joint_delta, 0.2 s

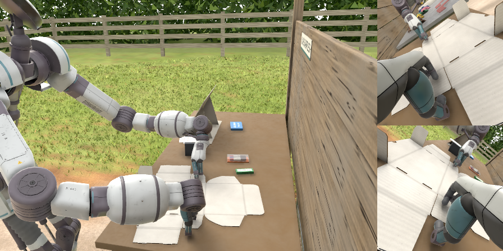R joints 67 38 -60 69 100 -68 -77, 738 -198 4, 0 7 -100, -1 100 7, 28, tips 24 25 133, 24 92 135, 9 54 93. L joints 53 26 -29 70 76 -83 -75, 736 177 3, 0 -7 -100, -2 100 -7, 29, tips 24 -24 133, 24 -92 135, 9 -55 93. Torso joints 518. Base. Camera 864 -1166 758, -11 93 -34, 99 11 -3

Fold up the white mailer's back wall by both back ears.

R498494500491499500492501t501500500i500500500m500500500 L495498500500498507499499t500499500i500500500m500500500 B500500500
